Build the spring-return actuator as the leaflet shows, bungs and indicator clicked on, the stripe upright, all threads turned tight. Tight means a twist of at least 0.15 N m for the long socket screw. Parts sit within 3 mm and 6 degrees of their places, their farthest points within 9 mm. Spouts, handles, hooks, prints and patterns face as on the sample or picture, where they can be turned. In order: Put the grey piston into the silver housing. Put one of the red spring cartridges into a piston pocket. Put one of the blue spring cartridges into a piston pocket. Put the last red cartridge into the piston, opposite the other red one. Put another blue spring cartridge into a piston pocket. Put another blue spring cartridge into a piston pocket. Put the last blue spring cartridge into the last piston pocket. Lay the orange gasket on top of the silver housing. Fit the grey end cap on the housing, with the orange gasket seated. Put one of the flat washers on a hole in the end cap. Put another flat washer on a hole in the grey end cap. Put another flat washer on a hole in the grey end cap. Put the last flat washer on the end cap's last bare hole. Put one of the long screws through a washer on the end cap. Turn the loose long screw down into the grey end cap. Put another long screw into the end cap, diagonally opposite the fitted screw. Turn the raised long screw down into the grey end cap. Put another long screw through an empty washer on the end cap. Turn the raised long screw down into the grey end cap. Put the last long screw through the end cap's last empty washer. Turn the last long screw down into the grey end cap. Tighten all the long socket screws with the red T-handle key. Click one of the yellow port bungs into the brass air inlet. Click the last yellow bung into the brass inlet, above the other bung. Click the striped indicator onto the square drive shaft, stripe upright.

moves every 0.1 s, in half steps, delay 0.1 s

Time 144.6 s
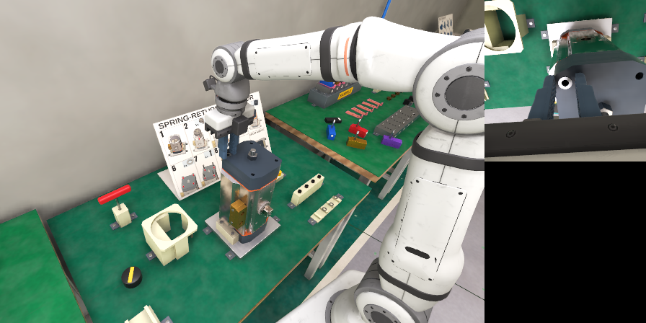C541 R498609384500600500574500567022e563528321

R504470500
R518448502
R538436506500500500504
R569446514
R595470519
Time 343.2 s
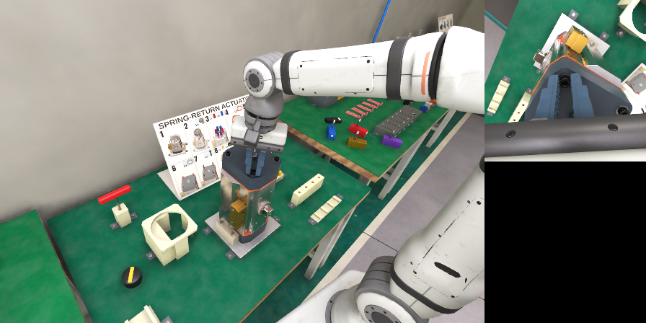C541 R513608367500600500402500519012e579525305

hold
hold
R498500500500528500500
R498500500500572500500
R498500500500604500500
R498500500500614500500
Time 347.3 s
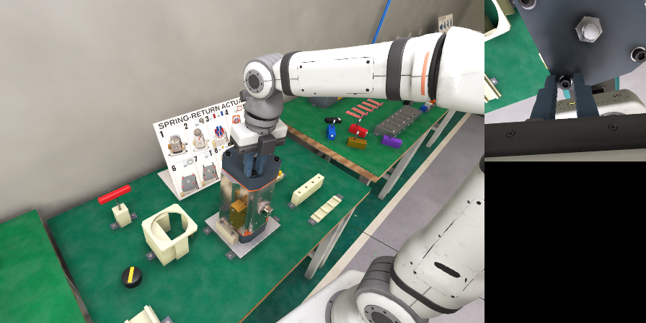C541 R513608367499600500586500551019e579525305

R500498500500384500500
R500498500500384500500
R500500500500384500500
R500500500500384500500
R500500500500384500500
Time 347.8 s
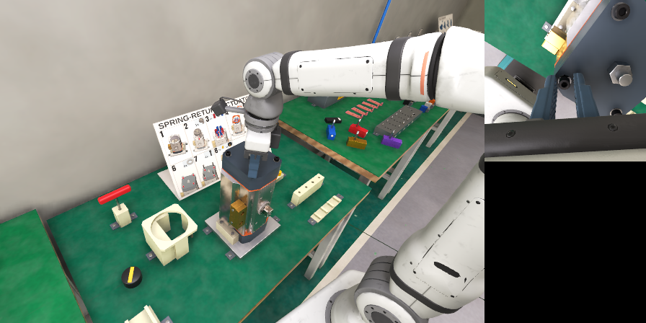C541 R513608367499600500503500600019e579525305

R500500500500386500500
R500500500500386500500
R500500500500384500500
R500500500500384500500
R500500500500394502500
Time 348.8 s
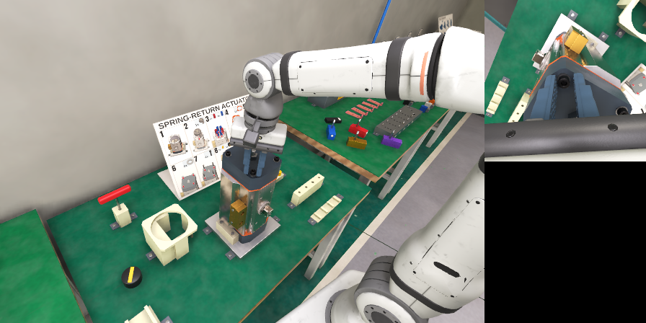C541 R513608367499600500402499519019e579525305

R500498500
hold
hold
hold
R498500500500510500500
R498500500500550500500
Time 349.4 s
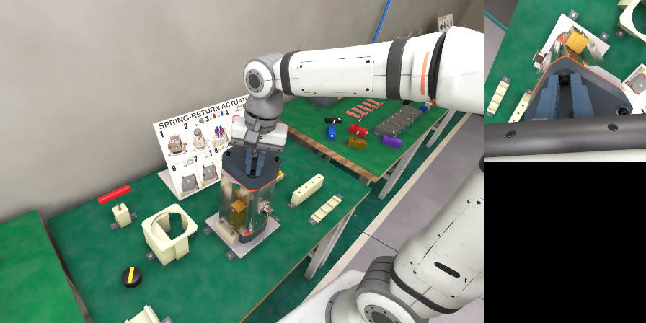C541 R513608367500600500402500519012e579525305

R498500500500590500500
R498500500500612500500
R498500500500616500500
R498500502500618500500
R498500502500618500500
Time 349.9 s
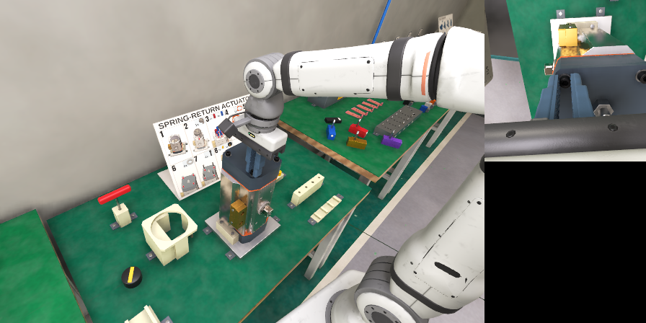C541 R513608367500600500438500578012e579525305

R498500502500618500500
R498500502500616500500
R498500502500616500500
R498500502500618500500
R498500502500618500500
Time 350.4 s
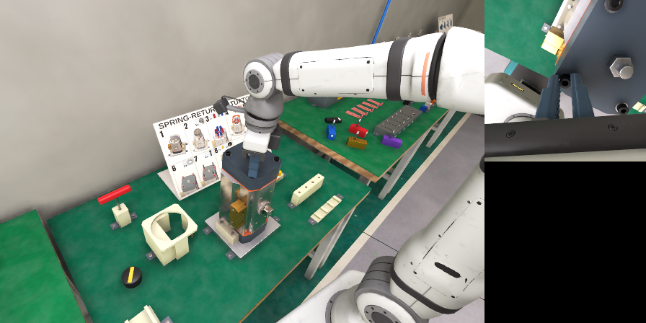C541 R513608367500600500533500594012e579525305

R498500504500618500500
R498500504500618500500
R498500504502618500500
R498500504502616500500
R498500504502616500500
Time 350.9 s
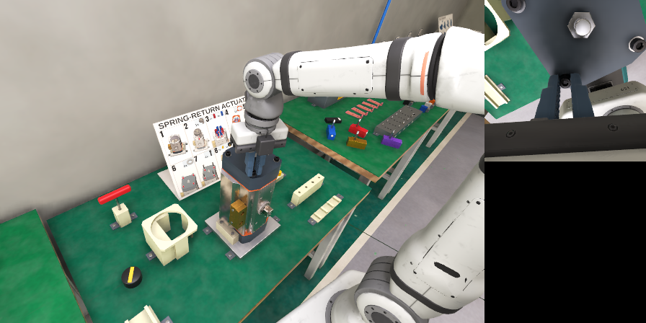C541 R513608366500600499595500531012e579525306

R500500504500618500500
R500500504500618500500
R500500504500618500500
R500500504502606500500
R500500504502568500500
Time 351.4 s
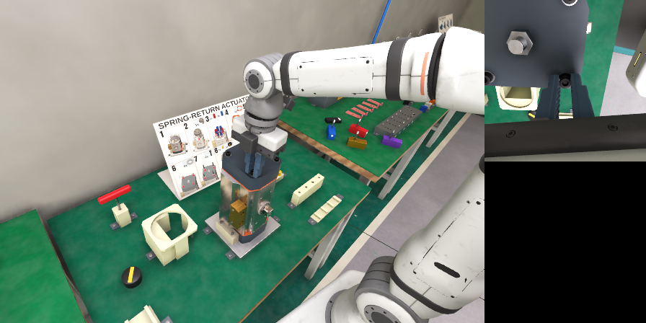C541 R513608367499600499570500428012e579525305

hold
hold
R500500500500500500500
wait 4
R500500500500500500510
R500500500500500500507
hold
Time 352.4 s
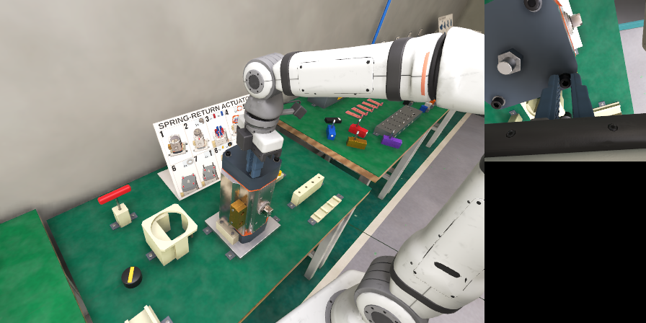C541 R513608367499600500546500411012e579525305

hold
R500500502500480500500
R500500502500438500500
R500500502500402500500
R500500500502388500500
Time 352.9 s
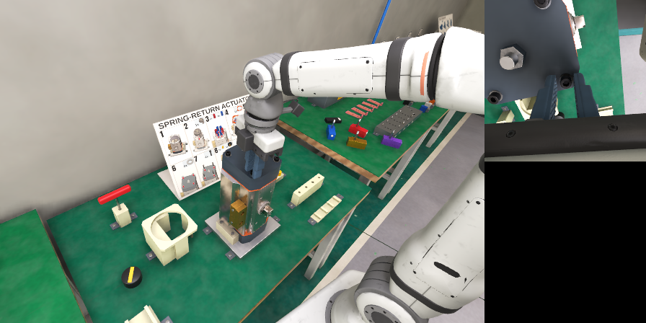C541 R513608367499600500561500421019e579525306

R500500500502386500500
R500500500500384500500
R500500500500384500500
R500500500500384500500
R502498500500384500500
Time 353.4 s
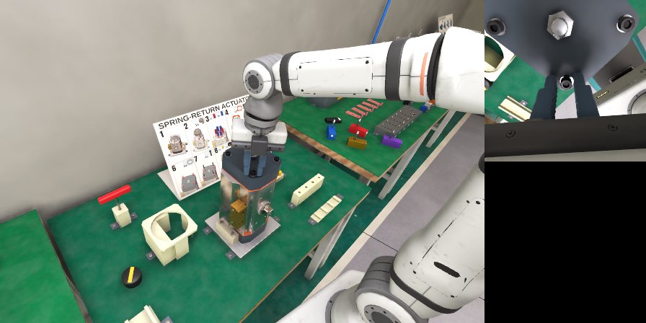C541 R513608367499600500600501508019e579525305

R500498500500384500500
R500500500500386500500
R500500500500386500500
R500500500500384500500
R500500500500384500500
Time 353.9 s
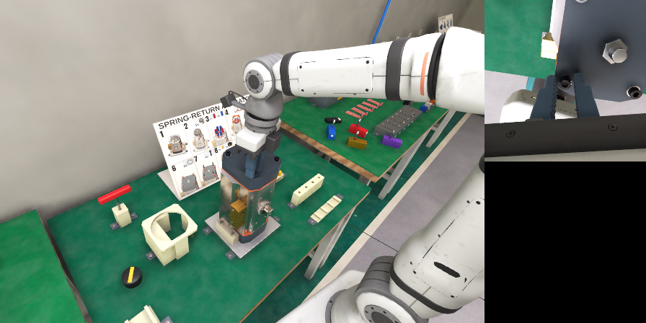C541 R513608367499600500546500589019e579525305

R500500500500384500500
R500500500500384500500
R500500500500384500500
R500500500502384500500
R500500500502384502500
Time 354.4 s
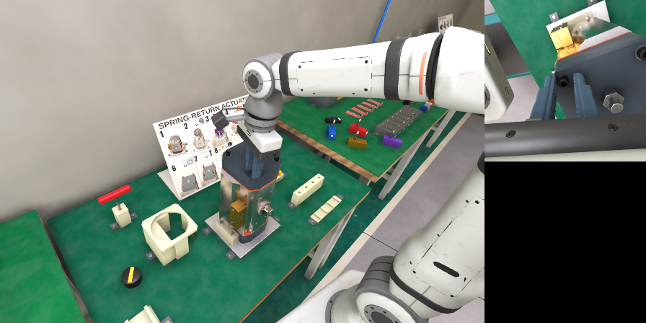C541 R513608367500600500449500586019e579525306

R500500500500384500500
R500498500500406500500
R500498500500448500500
hold
hold
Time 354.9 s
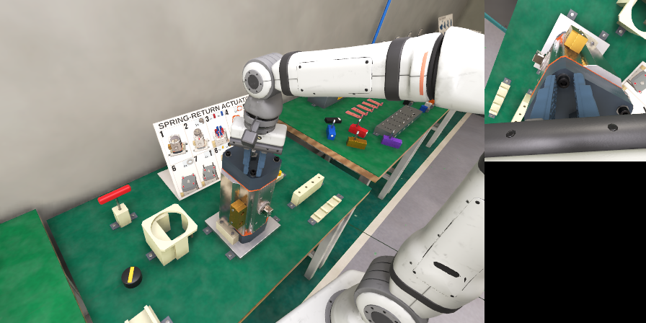C541 R513608367500600500402500520019e579525305

R500500500500500500489
R500500500
hold
hold
R498500500500520500500
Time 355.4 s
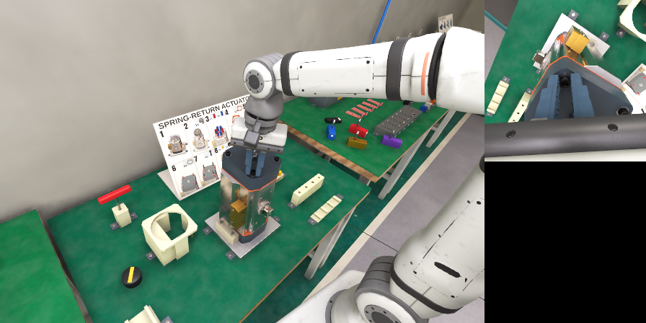C541 R513608367500600500402500519012e579525305

R498500500500564500500
R498500500500600500500
R498500500500614500500
R498500500500616500500
R498500502500616500500
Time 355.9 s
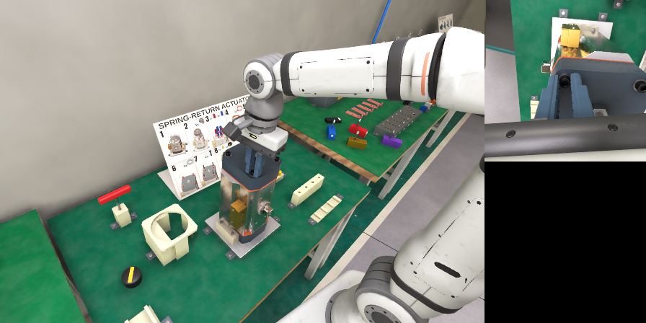C541 R513608367500600500428500569012e579525305

R498500502500616500500
R498500502500618500500
R498500502500618500500
R498500502500618500500
R498500502500616500500
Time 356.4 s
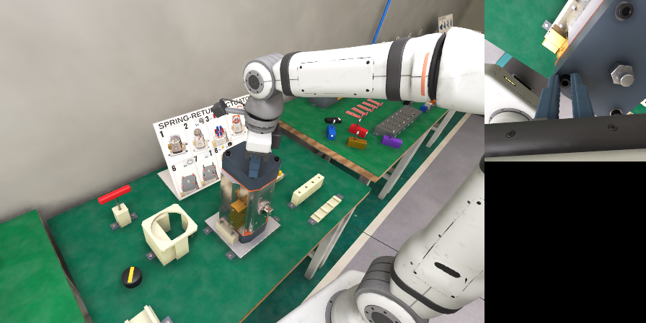C541 R513608367500600500520500598012e579525305

R498500502500616500500
R498500504500616500500
R498500504502618500500
R498500504502618500500
R498500504502618500500
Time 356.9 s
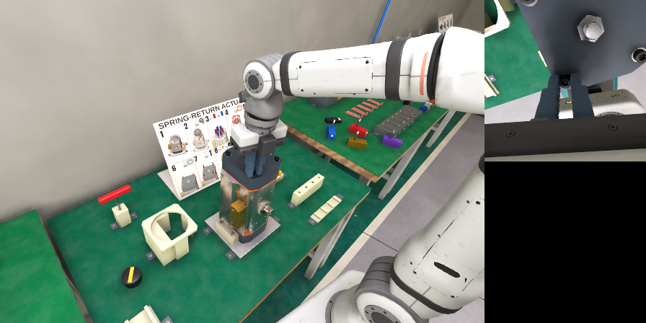C541 R513608366500600499594500535012e579525306

R498500504500616500500
R500500504500616500500
R500502504502616500500
R500502504502618500500
R500502504502598500500
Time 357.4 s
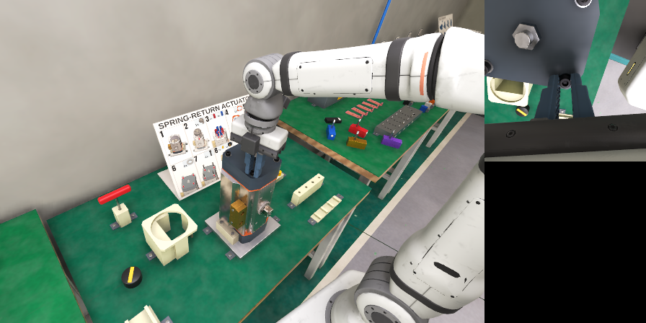C541 R513608367500600500579500439012e579525306

R500500502500554500500
R500500502500518500500
hold
hold
R500500502500500500510
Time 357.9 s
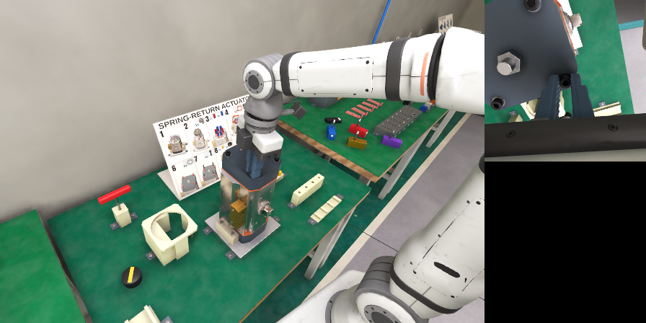C541 R513608367499600500545500411012e579525305

R500500502500500500507
hold
hold
R500500500500480500500
R500500500502438500500
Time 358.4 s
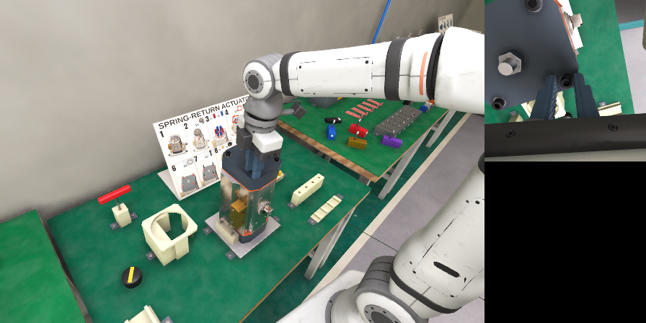C541 R513608367499600500545500411019e579525306

R500500500502402500500
R500500500500386500500
R500500500500384500500
R500500500500384500500
R502500500500384500500
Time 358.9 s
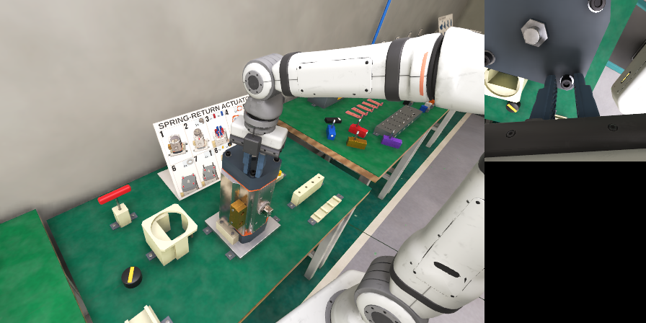C541 R513608367499600500595501468019e579525306

R500500500500384500500
R500500500500384500500
R500498500500384500500
R500500500500384500500
R500500500500386500500
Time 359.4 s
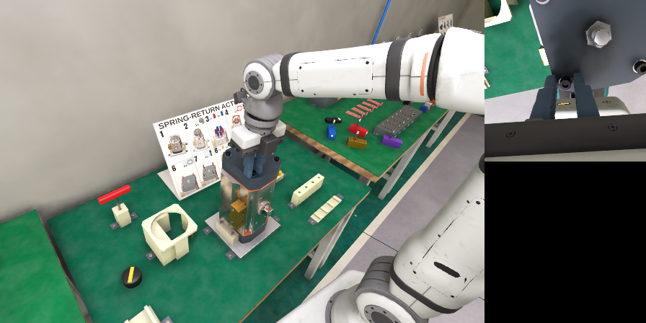C541 R513608367499600500577500564019e579525305

R500500500500386500500
R500498500500384500500
R500500500500384500500
R500500500502384500500
R500500500502384500500
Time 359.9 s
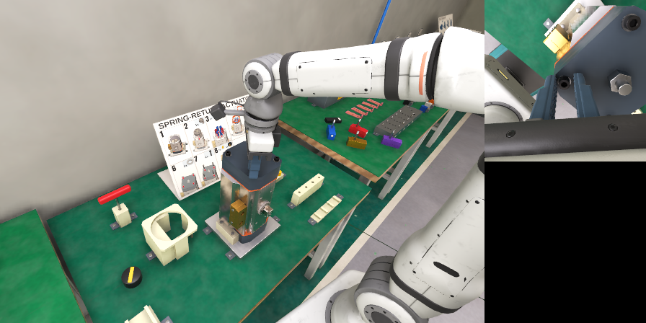C541 R513608367500600500487500599019e579525306

R500500500500384500500
R500500500500384500500
R500500500500384500500
R500500500500406500500
R500500500500448500500
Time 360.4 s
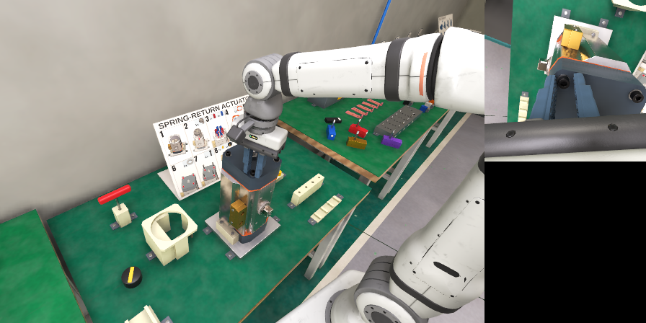C541 R513608367500600500409500541019e579525306

hold
hold
R500500500500500500489
R500500500
hold
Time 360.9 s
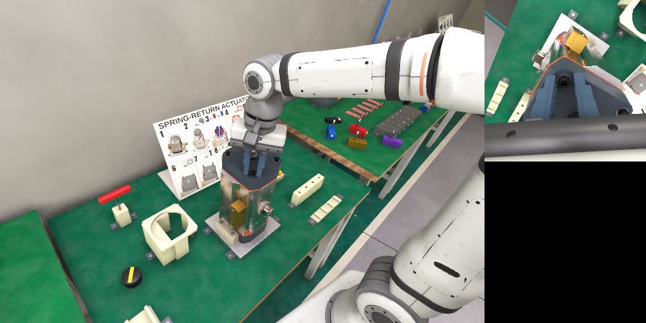C541 R513608367500600500402500519016e579525306

hold
R498498500500520500500
R498500500500562500500
R498500500500600500490
R498500500500616500500
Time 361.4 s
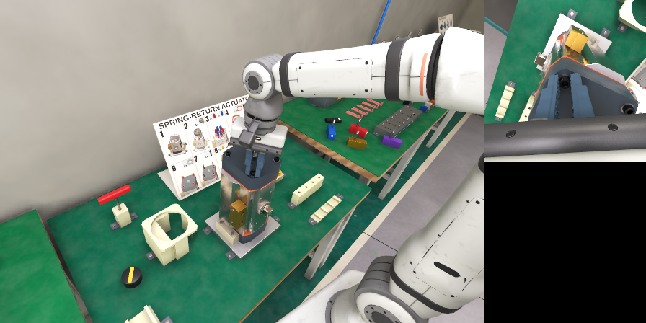C541 R513608367500600500406500535012e579525306

R498500500500616500500
R498500502500616500500
R498500502500618500500
R498500502500618500500
R498500502500618500500
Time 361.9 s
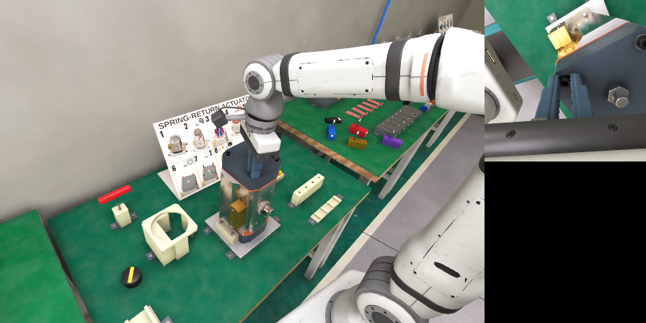C541 R513609367500600500479500598012e579525306

R498500502500618500500
R498500502500618500500
R498500502500616500500
R498500504500616500500
R498500504500618500500
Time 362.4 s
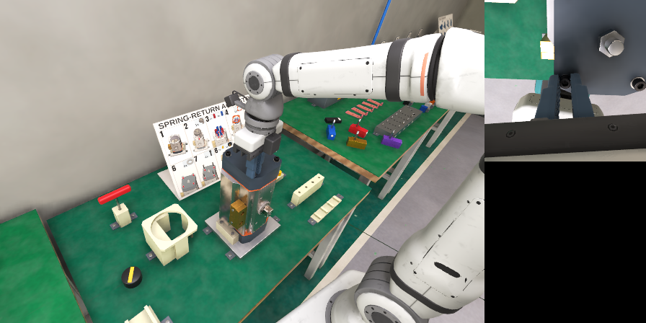C541 R513609367500600500572501569012e579525306

R498500504502618500500
R500500502502618500500
R500500500500616500500
R498500500498616500500
R498500500500618500500
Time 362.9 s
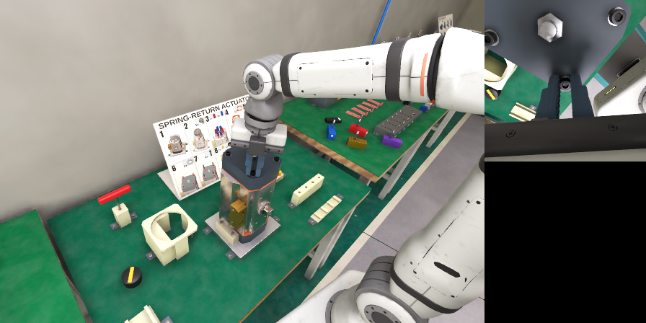C541 R513609367500600500597500476012e579525306

R498500500500618500500
R496500500500596502500
R498500502500554502500
R498500502
hold
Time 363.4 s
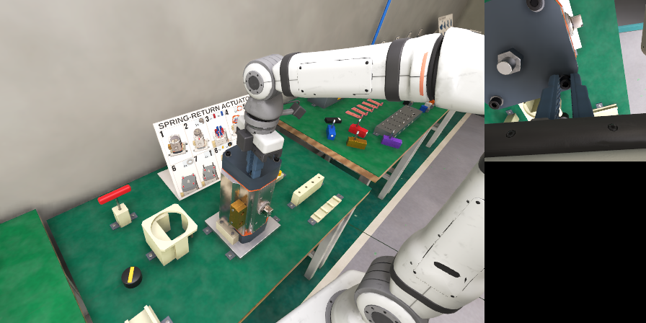C541 R513609367499600499547500412011e579525306

hold
R498500502502500500510
R498500502502500500509
hold
hold
R500492500
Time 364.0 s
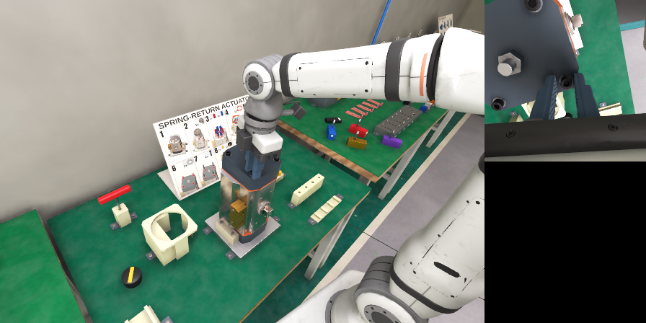C541 R513609367499600500545500411020e579525306

R500478500500498500500
R488466503500492500500
R465462504500482500500
R441474509500472500540
R422494511500464500540
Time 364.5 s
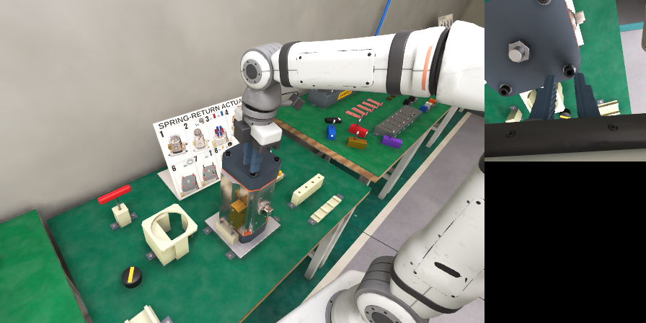C541 R510603367499600500551501414020e578525306

R416510515500460500540
R416520513500458500540
R420524511500460500540
R424526512500460500540
R428526510500460502540
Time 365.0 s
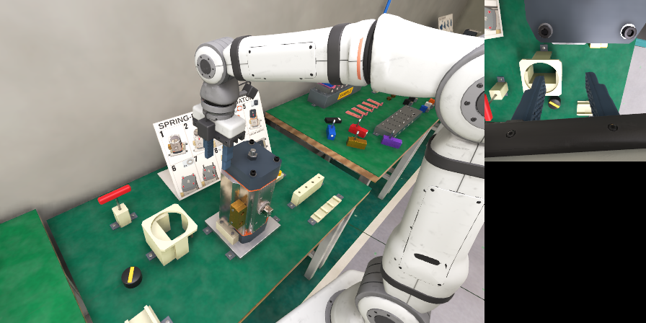C541 R490605371500600500577500436050e563527317

R430528510500460502540
R432528511500460502538
R432528511500460500500
R434528511500460500500
R437528509500460500500
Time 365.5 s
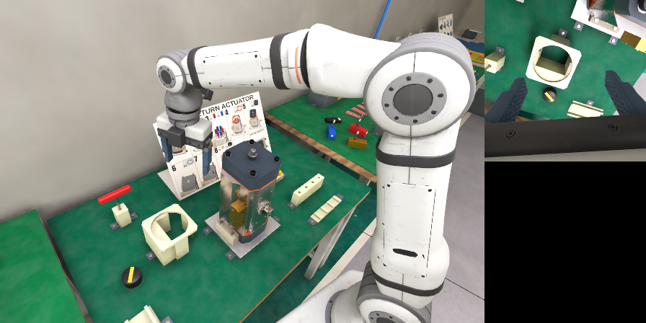C541 R472612374500600500594500466095e548532325

R437530509500460502500
R435530509500460502500
R434530511500460500500
R434528511500460500500
R432530511500460500500
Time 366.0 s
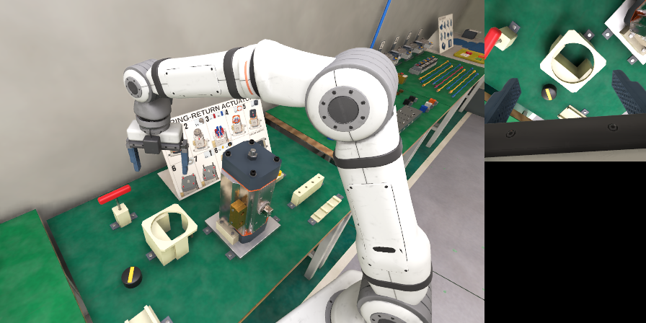C541 R457619376500600500600500498106e534540331

R433530509500460502500
R430534510502460502500
R430534512502460502500
R428538510500460500500
R424542510500460500500
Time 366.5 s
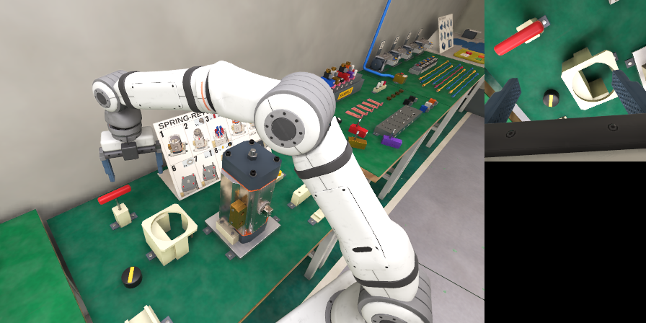C541 R440627379500600500594500533106e519552336

R426546510500462500500
R436546511500466502500
R451544509500474502500
R469536505500482502500
R484524500502488500500
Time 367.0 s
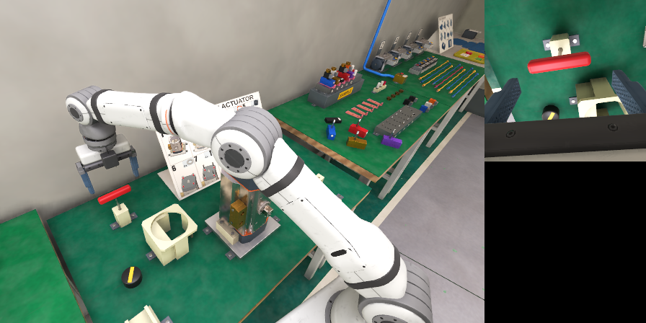C541 R421639382500600500577501563106e504569341

R496510502
R500502500
hold
hold
R500510498
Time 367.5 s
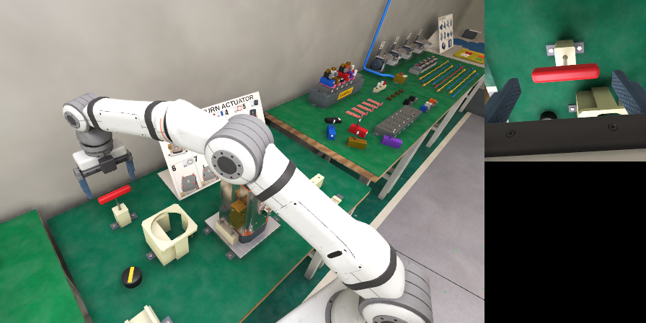C541 R419642382500600500574500567106e503572341

R502522498
R502536498
R502540500
R500536500
R500526500
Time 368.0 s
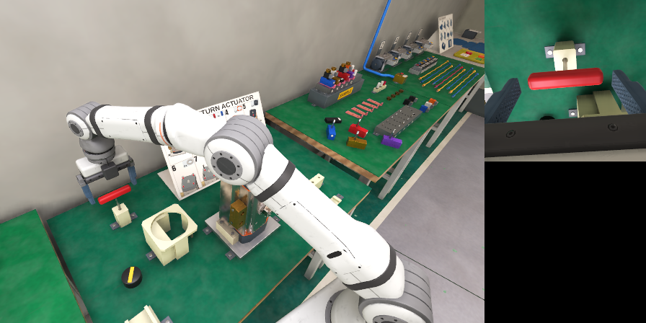C541 R419648382500600500574500567106e502573341

R500514500
hold
hold
R500498500498500500460
R500498500498500500460
